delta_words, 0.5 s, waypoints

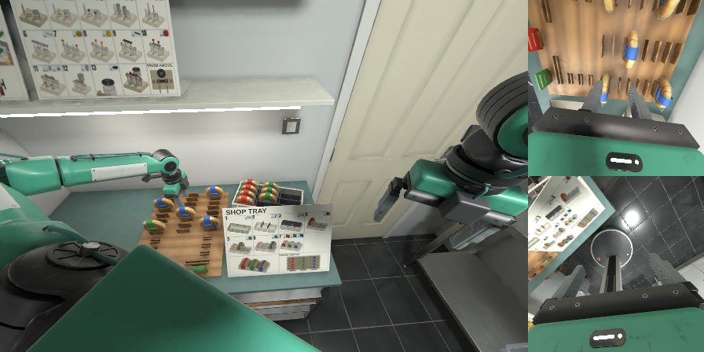R 272 284 172, 0 100 0, 90 0 -44, 110. L -349 604 498, 0 100 0, 1 0 100, 44. Base. Head 26 43. Camera 809, 0 68 73, 100 0 0

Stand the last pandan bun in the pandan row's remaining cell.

R right 0 L left 153 down 28 near 38 ccw 4 B500500500 E500500
